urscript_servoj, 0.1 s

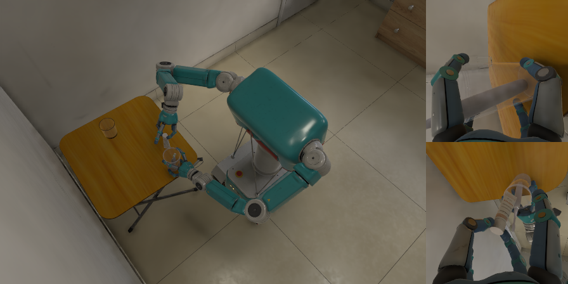R joints 66 73 -13 131 82 -97 -49, 492 -264 725, 46 20 -86, -40 92 0, 18, tips 0 -15 123, 76 0 122, 0 16 123, -76 0 122. L joints 84 16 -81 77 51 -2 59, 495 -225 533, 15 -96 -25, -72 7 -69, 105, tips 0 56 124, 65 0 123, 0 -62 124, -52 0 123. Torso joints 85. Camera 845 454 1971, -34 -38 -86, -77 64 2
servoj([1.1518, 1.2723, -0.2291, 2.2846, 1.4254, -1.6882, -0.8502]) # right
rq_move(219) # right
set_thumb([0.000, -0.015, 0.123]) # right
set_index([0.076, 0.000, 0.122]) # right
set_middle([0.000, 0.016, 0.123]) # right
set_ring([-0.076, 0.000, 0.122]) # right
servoj([1.4659, 0.2711, -1.4110, 1.3417, 0.8904, -0.0300, 1.0312]) # left
rq_move(42) # left
set_thumb([0.000, 0.056, 0.124]) # left
set_index([0.065, 0.000, 0.123]) # left
set_middle([0.000, -0.062, 0.124]) # left
set_ring([-0.052, 0.000, 0.123]) # left
set_torso([0.085])

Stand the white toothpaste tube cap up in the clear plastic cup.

servoj([1.1943, 1.2327, -0.2787, 2.3147, 1.4050, -1.7061, -0.7940]) # right
rq_move(250) # right
set_thumb([0.000, -0.006, 0.118]) # right
set_middle([0.000, 0.003, 0.117]) # right
servoj([1.4654, 0.2714, -1.4118, 1.3412, 0.8909, -0.0286, 1.0317]) # left
rq_move(72) # left
set_thumb([0.000, 0.053, 0.124]) # left
set_index([0.055, 0.000, 0.125]) # left
set_middle([0.000, -0.055, 0.125]) # left
set_ring([-0.044, 0.000, 0.123]) # left
